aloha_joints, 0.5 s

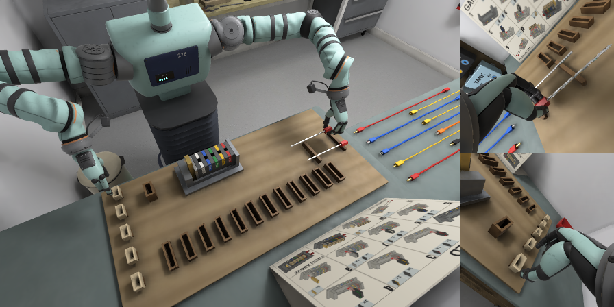R joints 101 110 -88 139 -130 66 -135, 440 -313 95, 0 0 -100, 100 1 0, 34, tips 13 8 104, 13 71 105, 5 37 62. L joints 55 90 -38 103 101 -75 53, 544 393 65, -13 -3 -99, -99 0 13, 11, tips 13 -27 104, 18 -50 105, 4 -51 105. Torso joints 169. Camera 864 -145 646, -53 26 -81, 45 89 -1
[0.963, 1.569, -0.671, 1.793, 1.763, -1.311, 0.931, 0.14, 0.013, -0.027, 0.104, 0.018, -0.050, 0.105, 0.004, -0.051, 0.105, 1.761, 1.913, -1.541, 2.429, -2.270, 1.144, -2.357, 0.42, 0.013, 0.008, 0.104, 0.013, 0.071, 0.105, 0.005, 0.037, 0.062, 0.169]

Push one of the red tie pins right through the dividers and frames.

[1.081, 1.494, -0.740, 2.104, 1.671, -1.498, 1.392, 0.00, 0.015, -0.043, 0.099, 0.017, -0.040, 0.101, 0.004, -0.047, 0.103, 1.760, 1.913, -1.541, 2.431, -2.273, 1.146, -2.355, 0.42, 0.013, 0.008, 0.104, 0.013, 0.071, 0.105, 0.005, 0.037, 0.062, 0.169]
